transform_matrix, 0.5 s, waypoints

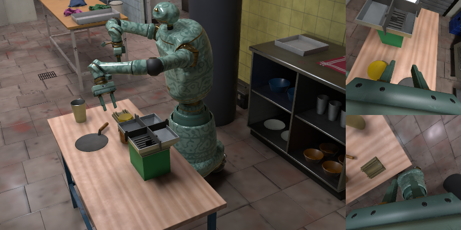R 449 -67 264, 0 0 -100, -22 -98 0, 32. L 615 415 242, -10 60 -79, 99 16 0, 44. Base. Camera 860 2062 1111, -29 -82 -49, -94 35 -4
right matrix: 0.976 -0.218 0.000 0.449 -0.218 -0.976 0.004 -0.067 -0.001 -0.004 -1.000 0.264; gripper: 0.032
left matrix: -0.127 0.987 -0.097 0.615 0.782 0.160 0.603 0.415 0.610 0.001 -0.792 0.242; gripper: 0.044
base: 0.000 0.000 0.000

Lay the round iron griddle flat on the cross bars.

right matrix: 0.976 -0.218 0.000 0.449 -0.218 -0.976 0.004 -0.067 -0.001 -0.004 -1.000 0.265
left matrix: 0.242 0.923 0.300 0.646 0.584 -0.385 0.714 0.317 0.775 0.002 -0.632 0.174
